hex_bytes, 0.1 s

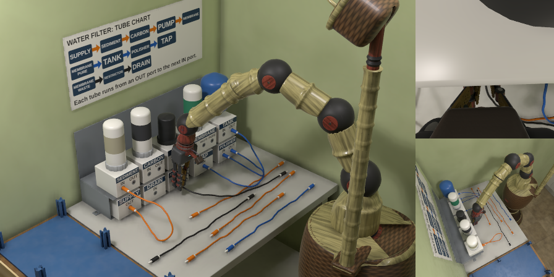R -105 1367 2023, -12 99 12, 69 0 73, 20. Camera 1418, 0 50 87, 100 0 0

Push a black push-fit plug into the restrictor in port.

808804807800800801CB7
